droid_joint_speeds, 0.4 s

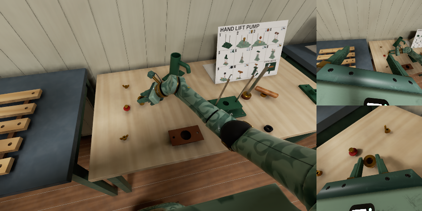R joints 46 10 -35 63 -132 61 -66, 622 -31 49, 37 68 -63, 88 -47 0, 36. L joints 20 68 57 138 -125 120 -23, 348 381 509, 86 -23 -45, -30 -95 -9, 110. Torso joints 315. Base. Head -12 52. Camera 148 -15 584, 60 -13 -79, -21 -98 0

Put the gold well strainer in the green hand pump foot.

[-0.36, 0.41, 0.14, 1.00, -0.38, 0.22, 0.65, 1.00, 0.00, 0.00, 0.00, 0.00, 0.00, 0.00, 0.00, 0.00, 0.000, 0.000, 0.000, 0.000, 0.00, 0.00]
